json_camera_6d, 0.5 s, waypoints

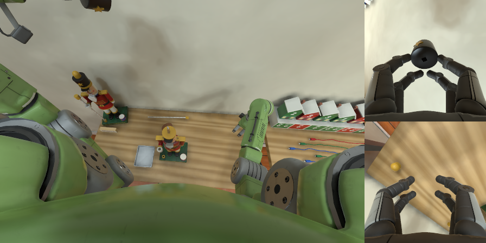R 355 47 837, 0 43 90, -71 63 -30, 43, tips 18 -29 147, 18 30 147, -18 29 147, -18 -29 147. L -203 -272 259, 67 -49 56, -74 -49 45, 51, tips 18 32 147, 18 -36 147, -18 -11 142, -18 11 142. Base. Camera 887, 0 -43 -90
{"right": {"position": [0.355, 0.047, 0.837], "rotation": [0.702, 0.644, -0.303, -0.712, 0.635, -0.301], "gripper": 0.043, "thumb": [0.018, -0.029, 0.147], "index": [0.018, 0.030, 0.147], "middle": [-0.018, 0.029, 0.147], "ring": [-0.018, -0.029, 0.147]}, "left": {"position": [-0.203, -0.272, 0.259], "rotation": [-0.055, 0.719, 0.693, -0.745, -0.492, 0.451], "gripper": 0.051, "thumb": [0.018, 0.032, 0.147], "index": [0.018, -0.036, 0.147], "middle": [-0.018, -0.011, 0.142], "ring": [-0.018, 0.011, 0.142]}, "base": [0.000, 0.000, 0.000]}

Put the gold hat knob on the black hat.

{"right": {"position": [0.370, 0.037, 0.845], "rotation": [0.702, 0.644, -0.303, -0.712, 0.635, -0.299], "gripper": 0.043, "thumb": [0.018, -0.029, 0.147], "index": [0.018, 0.029, 0.147], "middle": [-0.018, 0.029, 0.147], "ring": [-0.018, -0.029, 0.147]}, "left": {"position": [-0.205, -0.270, 0.257], "rotation": [-0.054, 0.718, 0.694, -0.745, -0.492, 0.451], "gripper": 0.037, "thumb": [0.018, 0.018, 0.144], "index": [0.018, -0.016, 0.142], "middle": [-0.018, -0.010, 0.142], "ring": [-0.018, 0.011, 0.142]}, "base": [0.000, 0.000, 0.000]}
